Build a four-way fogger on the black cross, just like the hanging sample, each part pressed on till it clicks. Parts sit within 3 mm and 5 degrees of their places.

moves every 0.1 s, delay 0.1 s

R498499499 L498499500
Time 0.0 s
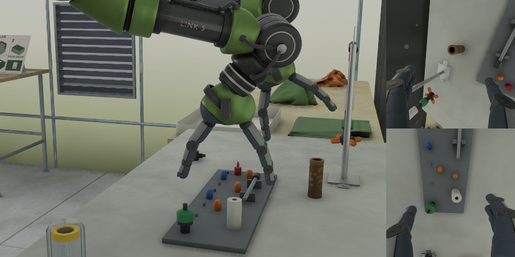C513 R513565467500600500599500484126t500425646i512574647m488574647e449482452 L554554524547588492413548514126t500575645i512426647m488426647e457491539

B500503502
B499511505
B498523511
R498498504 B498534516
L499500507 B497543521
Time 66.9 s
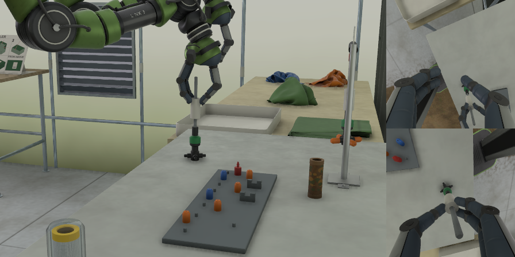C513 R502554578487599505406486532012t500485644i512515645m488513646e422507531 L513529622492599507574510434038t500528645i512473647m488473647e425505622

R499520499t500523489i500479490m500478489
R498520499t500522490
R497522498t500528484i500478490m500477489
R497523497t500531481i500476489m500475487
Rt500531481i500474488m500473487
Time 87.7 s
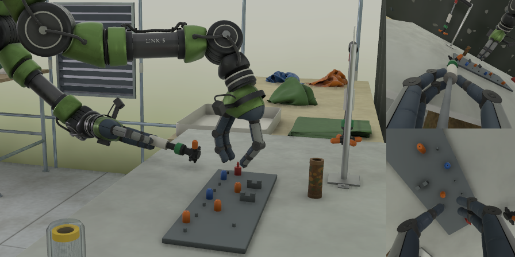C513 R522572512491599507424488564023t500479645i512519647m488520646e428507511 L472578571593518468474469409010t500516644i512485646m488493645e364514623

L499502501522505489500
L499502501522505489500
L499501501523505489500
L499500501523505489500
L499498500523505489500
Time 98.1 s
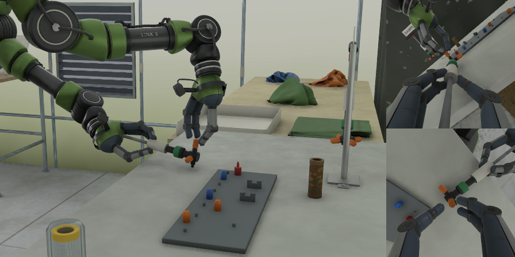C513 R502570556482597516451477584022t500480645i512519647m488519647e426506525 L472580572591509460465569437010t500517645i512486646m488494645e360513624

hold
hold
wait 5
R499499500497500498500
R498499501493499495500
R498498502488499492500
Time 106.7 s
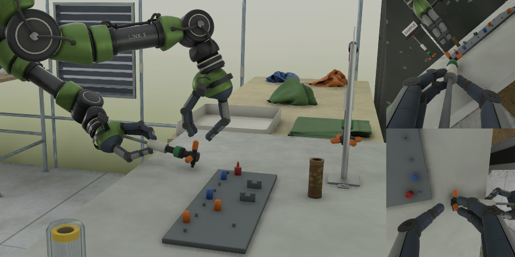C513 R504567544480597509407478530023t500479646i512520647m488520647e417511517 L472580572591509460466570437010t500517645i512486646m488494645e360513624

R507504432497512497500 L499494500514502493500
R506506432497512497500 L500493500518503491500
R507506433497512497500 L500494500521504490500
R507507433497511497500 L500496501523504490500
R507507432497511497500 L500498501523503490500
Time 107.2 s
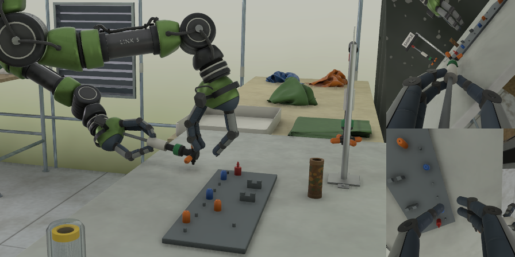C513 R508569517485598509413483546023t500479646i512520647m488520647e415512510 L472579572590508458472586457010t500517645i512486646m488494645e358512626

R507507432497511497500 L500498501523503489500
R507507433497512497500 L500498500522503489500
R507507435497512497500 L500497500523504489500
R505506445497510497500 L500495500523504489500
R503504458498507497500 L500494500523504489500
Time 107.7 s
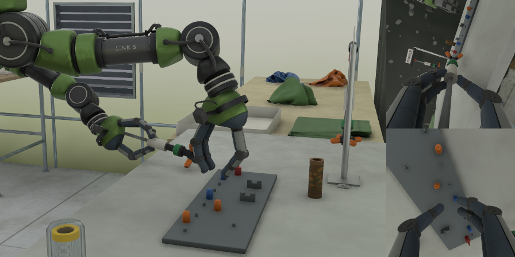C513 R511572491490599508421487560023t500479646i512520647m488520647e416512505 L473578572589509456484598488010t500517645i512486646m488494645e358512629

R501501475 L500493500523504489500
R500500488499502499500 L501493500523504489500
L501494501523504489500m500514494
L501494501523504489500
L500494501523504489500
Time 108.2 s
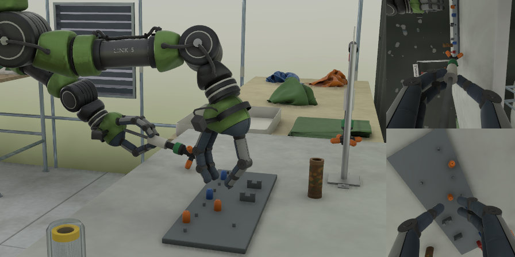C513 R511573484492599507423489563023t500479646i512520647m488520647e417511504 L473576572588510453499598520010t500517645i512486646m488493646e358512631

L500495500523504489500
L500496500523504489500
L500498500523504489500
L500500500522504489500
L500503500522504489500
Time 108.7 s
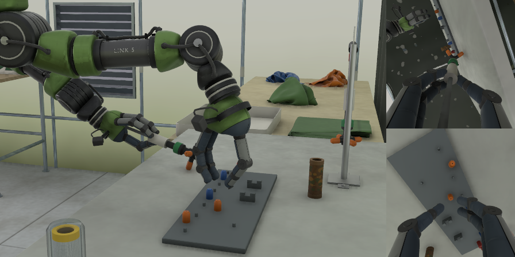C513 R511573484492599507423490563023t500479646i512520647m488520647e417511504 L473575572587512452515586549010t500517645i512486646m488493646e360512633

L500504500518504490500
L499503500514503493500
L499502500508502496500
hold
L499500500502500499500
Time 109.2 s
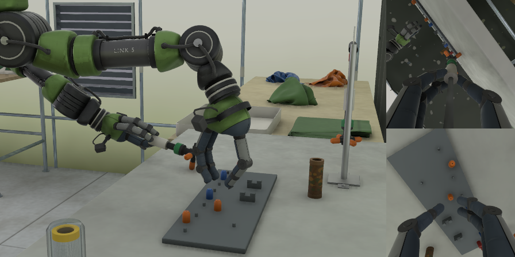C513 R511573484492599507423490563023t500479646i512520647m488520647e417511504 L474577572586513451525573563010t500517645i512486645m488494646e362512633

hold
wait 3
L499500501
R499499501 L499501501
hold
hold
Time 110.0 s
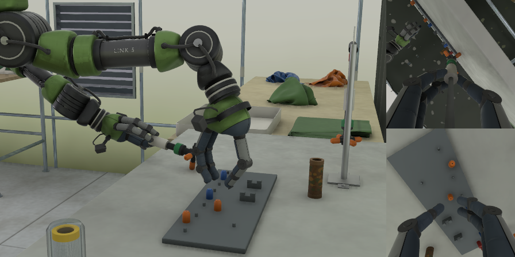C513 R511573485492599507423490563023t500479646i512520647m488520647e417511504 L474577572586513451525573564010t500517645i512486645m488494646e362512633

R499499501
hold
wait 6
R499513500
R500525500
R499533500
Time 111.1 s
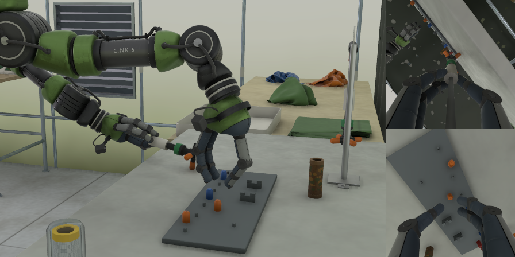C513 R511574485492599507423490562023t500479646i512520647m488520647e417511504 L474577572586513451525573564010t500517645i512486645m488494646e362512633

R500531501
R499522501
R499512501
Lt500467482i500536476m500514493
Rt500505500i500495500m500496500
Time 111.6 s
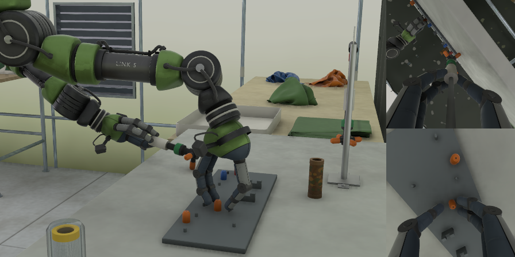C513 R512584485492599507423489563023t500479646i512520647m488520647e418511503 L474577572586513451525573564010t500517645i512486645m488494646e362512633

Rm500495500
Rt500506500i500494500m500495500
Rt500506500i500494500m500495500
Rt500505500i500494500m500495500
Rt500501500i500499500m500499500
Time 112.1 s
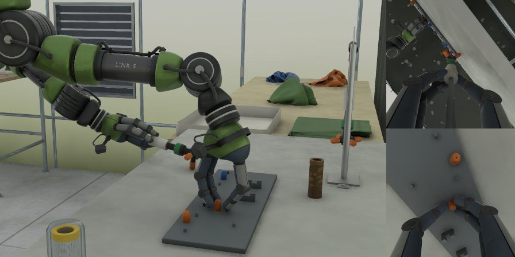C513 R512585485492599507423490563010t500486646i512513647m488514647e418511503 L474577572586513451525573564010t500517645i512486645m488494645e362512633

Rt500505498i500496499m500496499
Ri500496498
R499498500t500504499i500497499m500498499
R499495500m500498499
R499490502500499500500i500497499
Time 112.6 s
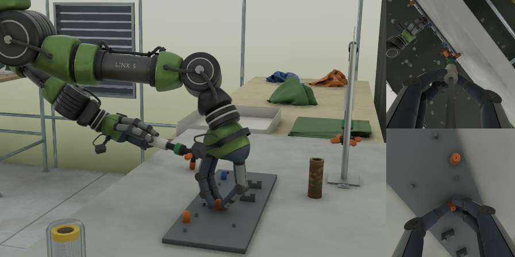C513 R512584485492599507423490563005t500489645i512511647m488511646e418511503 L474577572586513451525573564010t500517645i512486645m488494645e362512633

R498482513501496501500t500503498m500497499
R496475527502491501500
R494474543502487502500t500504498i500496498
R493476553503485503500i500496499
R493480560503484503500
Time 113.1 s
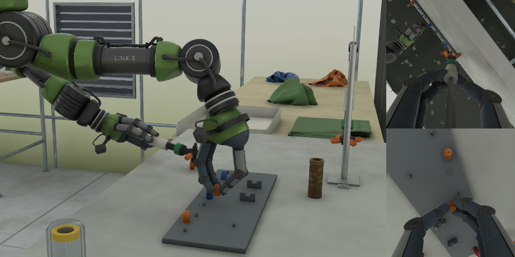C513 R511577494490599507417488555004t500490645i512511646m488511646e415512506 L474577572586513451525573564010t500517645i512486645m488494645e362512633

R493483562503483503500i500496499m500497499
R493484563504483503500t500503499
R492485563504483503500
R492485563504483504500t500504499
R492485563504482503500
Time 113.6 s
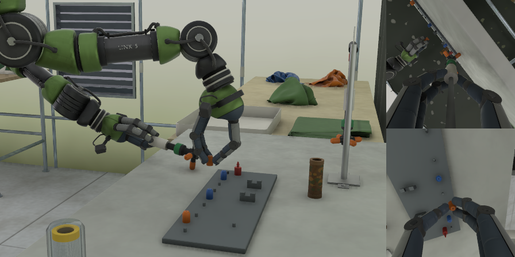C513 R508570519484598508407482533004t500489645i512511647m488510646e415512511 L474577572586513451525573564010t500517645i512486645m488494645e362512633

R493486564504483503500
R493487564504483503500
R493489564503483503500
R492493562503483503500
R493500551503486503500
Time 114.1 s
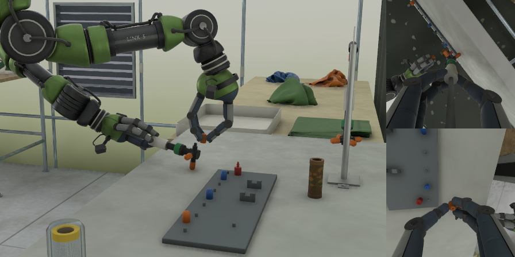C513 R506565544478597508403477509004t500490645i512511647m488510646e419510517 L474577572586513451525573564010t500517645i512486645m488494645e362512633

R495505537503489502500
R496506521
hold
hold
hold
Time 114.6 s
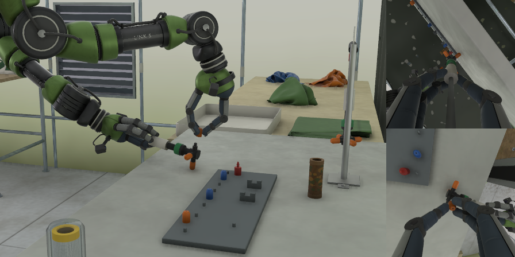C513 R504567557474596507403475497004t500490645i512511647m488510646e421509520 L474577572586513451525573564010t500517645i512486645m488494645e362512633

hold
hold
hold
R500500499
hold
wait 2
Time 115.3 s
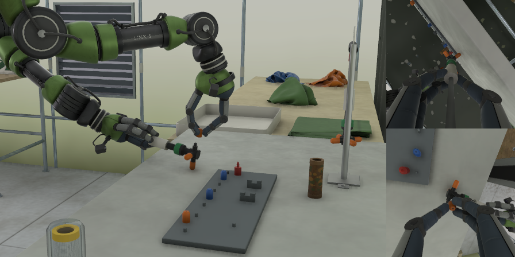C513 R504567557474596508403475497004t500490645i512511647m488510646e421509520 L474577572586513451525573564010t500517645i512486645m488494645e362512633

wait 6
R495504497500500499500
R492509495500500498500
R491512495
R494512497500500498500
R496509499 Lt500466481i500536477
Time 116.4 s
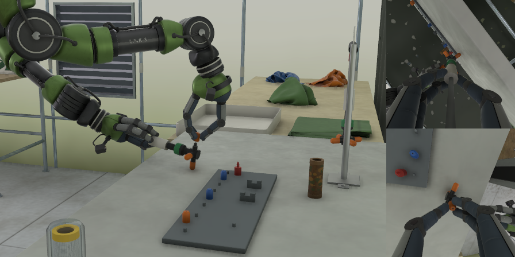C513 R502570555476597508403476497004t500490645i512511647m488510646e418510519 L474577572586513451525573564010t500517645i512486645m488494645e362512633

hold
hold
Rm500497499
Rt500505498i500495498
Rm500496499
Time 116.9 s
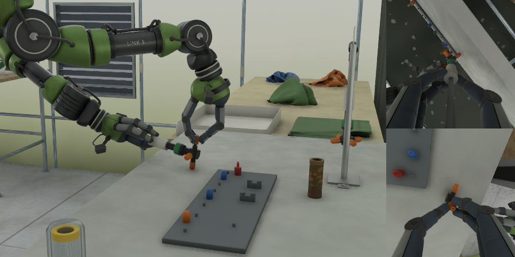C513 R502571555477597508403477497003t500490645i512510646m488510646e418510519 L474577572586513451525573564010t500517645i512486645m488494645e362512633

R498503500499504500500t500508497i500492497m500493498
R498505499498511501500t500511495i500490496m500491497
R497508499496524502500t500512495
R497509499495540504500i500490496
R496511498493552504500
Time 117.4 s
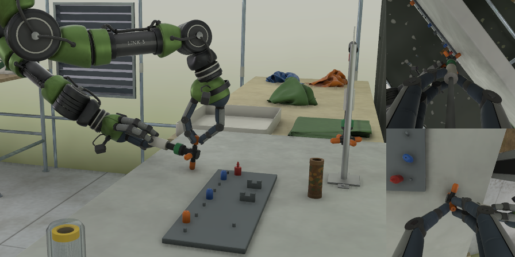C513 R502572555477597510405476518001t500491644i512510646m488509646e419510520 L473577572586513451525573564010t500517645i512486645m488494645e362512633

R495512498492559505500
R495512498492558504500
R495512498492551504500
R495512499494538503500
R495511499496523502500
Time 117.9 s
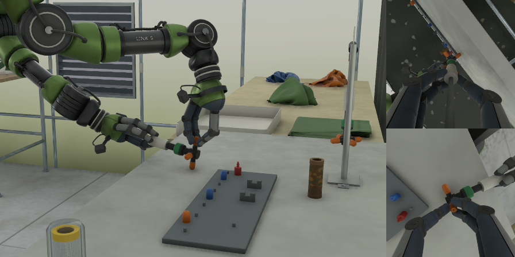C513 R502573555481597517443476578000t500492644i512509645m488509645e424507524 L473577572586513451525573564010t500517645i512486645m488494645e362512633

Rt500509496i500493498m500494497
Rt500500499i500500499m500500499
Rt500491501i500508501m500508500
Rt500487502i500510502m500510501
Rt500487502i500512502m500510501
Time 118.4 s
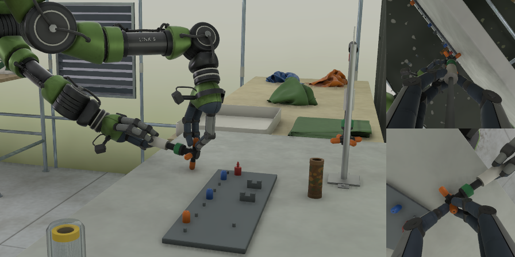C513 R501576555482597517451476584011t500486644i512514645m488515646e425507524 L474577572586513451525573564010t500517645i512486645m488494645e362512633

Rt500493501i500507501m500506501
Ri500503501m500502501
hold
R499494500t500501500i500499500
R501487499
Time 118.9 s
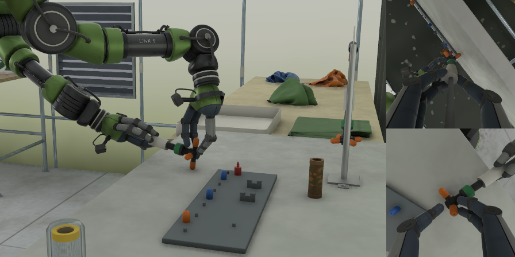C513 R501576555482597516451477584024t500479645i512520647m488520647e425507524 L474577572586513451525573564010t500517645i512486645m488494645e362512633

R502479498
R503475498
R502478498
R501485498
R500493499
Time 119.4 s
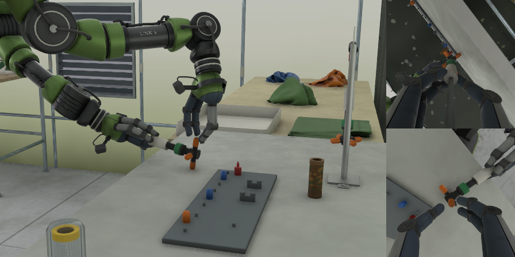C513 R502568554482597516451477584023t500480645i512520647m488520647e425507524 L474577572586513451525573564010t500517645i512486645m488494645e362512633

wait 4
Li500535478
hold
hold
hold
R499495495
R498491488
R497490470499498499500
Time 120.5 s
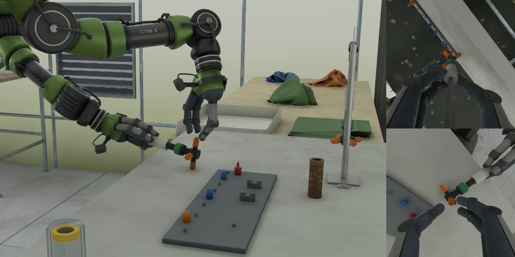C513 R502567554482597516451477584023t500480645i512520647m488520647e425507524 L474577572586513451525573564010t500517645i512486645m488494645e362512633

R496493452499497498500 L499499499501500500500
R495498439498496497500 L499498499504501498500
R494502433498496497500 L499496499508501496500
R494504432498496497500 L499494499514502493500
R494506432498496497500 L499493499518502491500
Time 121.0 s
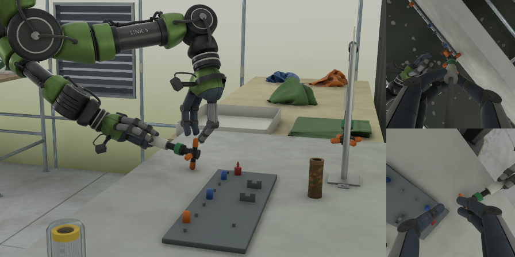C513 R501565534484598514447479582023t500480645i512520647m488520647e417511515 L474576572586513451528569567010t500517645i512486645m488494645e363512634

R494507432498496496500 L500494499521503489500
R494507432498496496500 L499497499522503488500
R494507432498496496500 L499499499522503488500
R494507432498496497500 L499500499522503488500
R494508432498496497500 L499501499522503488500
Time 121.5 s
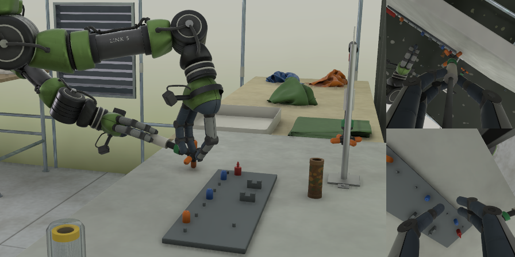C513 R499568509488599512442483579023t500480645i512520647m488520647e410513509 L474575572586515451538545581010t500517645i512486645m488494646e365513634

R494507432498496497500 L499502500522503488500
R494507433498496496500 L498503500523503488500
R494507434498496496500 L498502500523503488500
R495506445498497497500 L499500499522504488500
R496504458498498498500 L499497499522504488500
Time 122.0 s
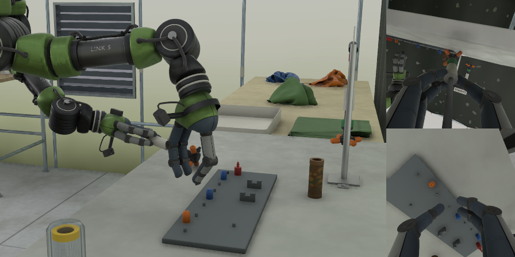C513 R497571479491599509436487576023t500480645i512520647m488520647e406514504 L473576571586516452547508588010t500517645i512486645m488494646e369514631

R497502475 L499496499522504488500
R498501488499499499500 L499496499522503488500
L499496499522503488500
L499496500522503488500
L499497500523504489500
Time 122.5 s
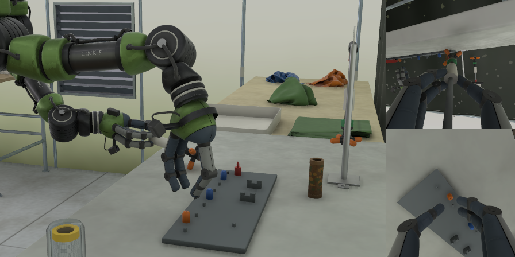C513 R496572471493599508435489575023t500480645i512520647m488520647e406514503 L473575571587516453550473582010t500517645i512486645m488494646e371514630

L499499500523504489500
L499502499523504489500
L499504499522503489500
L499505499518503490500
L499504500514502493500
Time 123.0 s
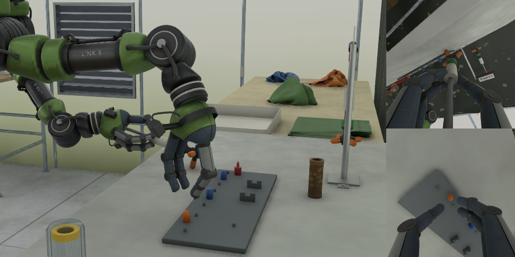C513 R496572471493599508435490575023t500480645i512520647m488520647e406514503 L473575571587518454547441566010t500517645i512486645m488494646e373515627

hold
L499501500504501498500
hold
hold
hold
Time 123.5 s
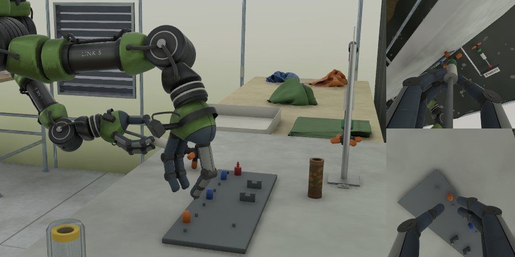C513 R496572471493599508435490575023t500480645i512520647m488520647e406514503 L473576571587518454545433559010t500517645i512486645m488494646e374515626

hold
hold
hold
R499499501
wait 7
R499513501
R499526501
R499534501
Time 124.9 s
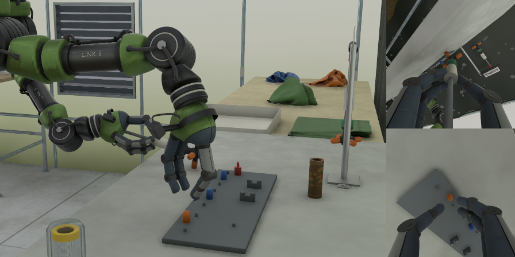C513 R496576471493599508435489575023t500480645i512520647m488520647e406514503 L473577571587518454545433559010t500517645i512486645m488494646e374515626

R499532500
R499522500
Lt500466480i500535479m500515492
hold
Rt500503500i500496500m500495500
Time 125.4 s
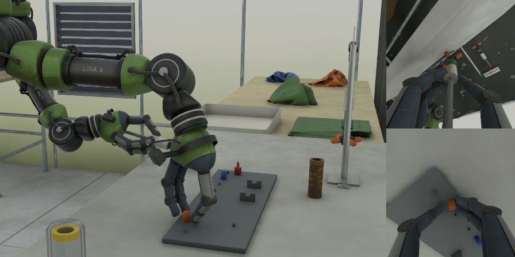C513 R496584471493599508435490575023t500480645i512520647m488520647e406514503 L473577571587518454545433559010t500517645i512486645m488494645e374515626

Rt500504500i500495500m500494500
Rt500504500i500495500
Rt500504500i500495500m500494499
Rt500504500i500495500m500494500
Rt500504500i500495500
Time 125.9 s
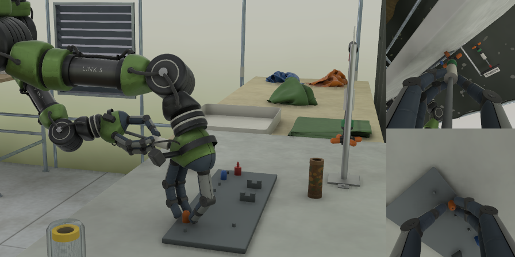C513 R496584471493599508435490575010t500485645i512513647m488512647e406514503 L473577571587518454545433559010t500517645i512486645m488494645e374515626

Rt500502500i500499500m500499500
Rt500503499i500497499m500497499
Rt500506498i500495498m500495498
hold
hold
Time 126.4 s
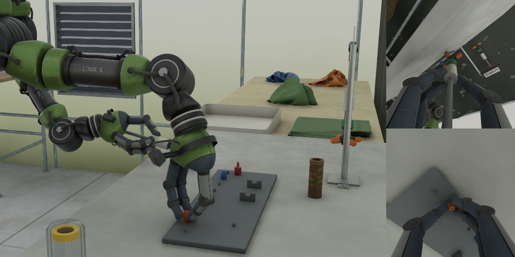C513 R496584471493599508435490575004t500488645i512510646m488509646e406514503 L473577571587518454545433559010t500517645i512486645m488494645e374515626

R499495500t500505498m500495498
R499490503
R501482515501495500500i500496499
R502476530502490501500
R504475546503486502500
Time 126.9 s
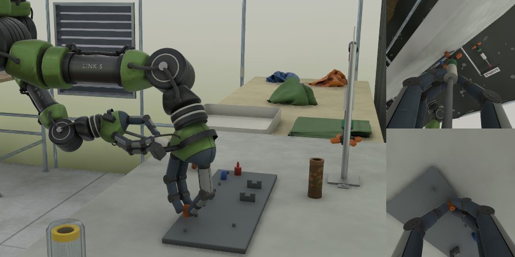C513 R497580474492599508432489572003t500489645i512510646m488509646e405514503 L473577571587518454545433559010t500517645i512486645m488494645e374515626

R504478557503483502500
R504481563503482503500
R504484565503481503500
R505485566503481503500
R505486566504481502500
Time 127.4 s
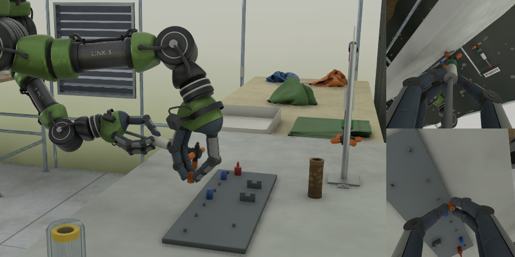C513 R499573499487599509417484553003t500489645i512510646m488509646e405514507 L473577571587518454545433559010t500517645i512486646m488494645e374515626

R505487566504481502500
R505487566504481502500
R504487566504482503500
R505487566504482503500
R505488566504481502500
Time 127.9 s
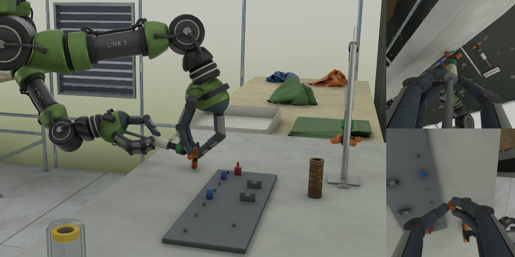C513 R502567525481598509407479529003t500489645i512510646m488509646e411513511 L473577571587518454545433559010t500517645i512486646m488494645e374515626

R504490567504481502500
R504492567504481502500
R504495565503482502500
R504501553503485502500
R502505539502488502500
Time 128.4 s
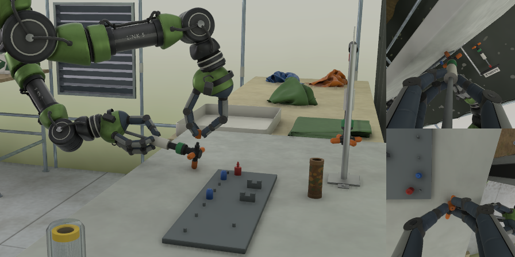C513 R504565551476597507403475503003t500489645i512510646m488509646e419510518 L473577571587518454545433559010t500517645i512486646m488494645e374515626

R501506522502493501500
R500503510
hold
hold
hold
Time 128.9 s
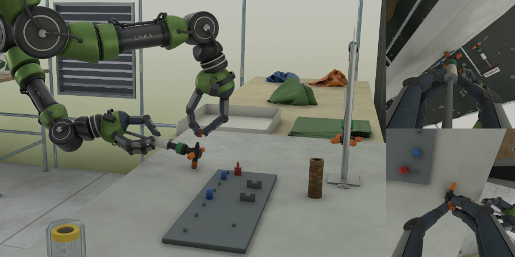C513 R504567557474596507403474497003t500489645i512510646m488509646e421509520 L473577571587518454545433559010t500517645i512486646m488494645e374515626

hold
hold
hold
R499500499
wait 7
R497505500501500499500
R496511501501500498500
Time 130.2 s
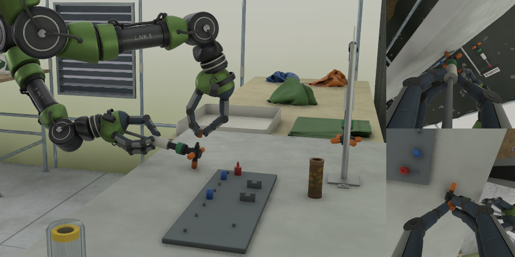C513 R504567557474596508403474497003t500489645i512510646m488509646e421509520 L473577571587518454545433559010t500517645i512486646m488494645e374515626

R495514501
R496513501501500499500
hold
hold
hold
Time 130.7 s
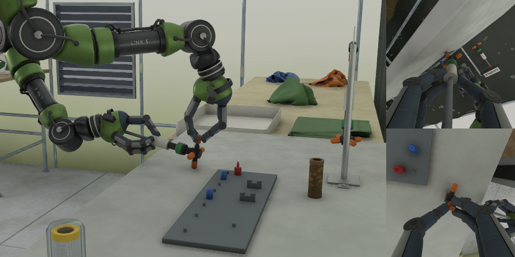C513 R503571557476597509403476497003t500489644i512510646m488509646e420510520 L473577571587518454545433559010t500517645i512486646m488494645e374515626

hold
R498505500499508501500t500507497i500493497m500493497
R497508499498517501500t500510496i500490496m500490496
R497510499495533503500t500511496
R496511498493547505500t500510496
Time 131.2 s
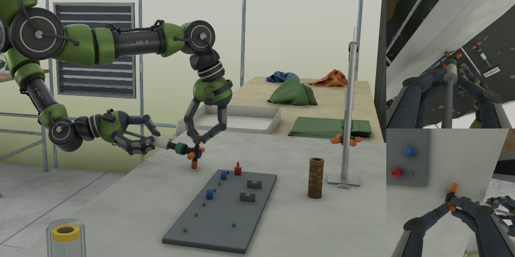C513 R504572557476597511404475512001t500490644i512509646m488508645e420509520 L473577571587518454545433559010t500517645i512486646m488494645e374515626

R496512498492557506500t500511496m500492497
R495513498491559506500
R495513498491554505500
R494513499492545504500
R495510499494531503500
